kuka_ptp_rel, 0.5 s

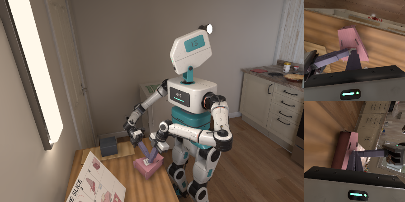R joints 46 26 -58 89 -81 55 -147, 462 83 78, -4 88 -48, -3 47 88, 0. L joints 77 47 -85 118 -113 71 -106, 470 117 75, 31 -23 -92, 2 97 -24, 0. Torso joints 383. Base. Camera 934 922 846, -49 -79 -38, -84 55 -6

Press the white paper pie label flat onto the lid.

R: PTP_REL {A1 -0.09, A2 0.16, A3 -0.04, A4 0.35, A5 -0.13, A6 -0.14, A7 0.21}
R: GRIP(7.3)
L: GRIP(0.2)
